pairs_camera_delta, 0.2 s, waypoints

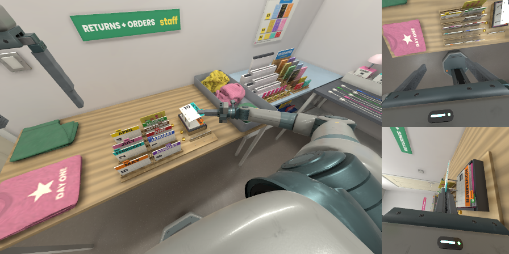R 54 -88 779, -97 -4 23, 16 64 76, 2. L -326 -36 276, 0 66 75, 89 -35 31, 128. Base. Camera 1463, 0 -66 -75

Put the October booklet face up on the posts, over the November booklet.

R: position x=+0 y=+6 z=+6 grip=-2 | L: position x=+0 y=+0 z=+0 rotation rx=+0.1 ry=+0.0 rz=+0.0 | base forward=+0 left=+0 turn_left=+0.0
